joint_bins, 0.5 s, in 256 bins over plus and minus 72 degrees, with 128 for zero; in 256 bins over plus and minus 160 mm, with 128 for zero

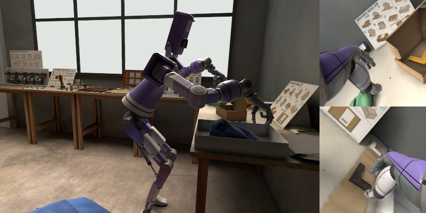R joints 90 38 -53 85 37 -76 33, 658 -228 859, 0 -14 -99, 100 2 0, 48, tips 15 15 125, 24 78 126, 7 78 125, -10 40 66. L joints 74 81 -24 135 67 -80 49, 453 290 1001, 9 0 -100, -100 0 -9, 52, tips 15 -13 124, 23 -80 126, 6 -80 125, -10 -41 66. Torso joints 359. Base. Camera 353 -1458 1165, -21 96 -20, 97 22 2

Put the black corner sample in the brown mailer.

124 127 127 126 125 132 129 97 128 133 128 128 124 128 128 124 128 128 128 128 128 128 128 128 128 128 128 139 128 128 128 128 128 128 128 128 128 128 128 128 128 128 128 128
